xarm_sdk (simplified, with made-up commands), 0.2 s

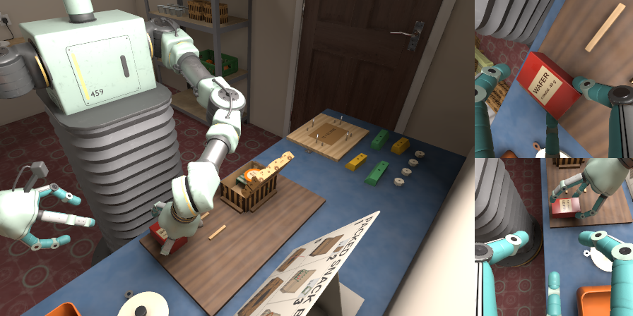R 393 -239 191, -1 67 -74, 87 -36 -34, 74, tips 0 -45 147, 38 22 146, -38 23 147. L 451 -62 53, -46 -6 -88, 32 92 -23, 80, tips 0 36 146, 60 -35 147, -32 -22 148. Base. Camera 922 -250 657, -60 53 -60, 67 75 -1
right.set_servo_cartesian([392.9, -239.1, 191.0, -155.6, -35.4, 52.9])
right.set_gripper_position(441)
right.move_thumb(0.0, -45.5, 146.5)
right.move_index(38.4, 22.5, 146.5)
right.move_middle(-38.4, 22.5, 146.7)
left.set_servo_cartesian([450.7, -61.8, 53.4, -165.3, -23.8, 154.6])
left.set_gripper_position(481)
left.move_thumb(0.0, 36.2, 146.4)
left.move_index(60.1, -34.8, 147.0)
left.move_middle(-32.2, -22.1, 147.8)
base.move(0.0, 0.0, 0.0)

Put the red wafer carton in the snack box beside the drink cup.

right.set_servo_cartesian([392.9, -238.9, 191.0, -155.6, -35.4, 52.9])
right.set_gripper_position(442)
right.move_thumb(0.0, -45.6, 146.5)
right.move_index(38.7, 22.7, 146.5)
right.move_middle(-38.4, 22.9, 146.5)
left.set_servo_cartesian([451.4, -57.8, 61.9, -165.6, -23.5, 154.7])
left.set_gripper_position(391)
left.move_thumb(0.0, 30.3, 145.2)
left.move_index(60.2, -35.0, 146.9)
left.move_middle(-27.3, -15.7, 146.6)
base.move(-0.1, 0.0, 0.0)
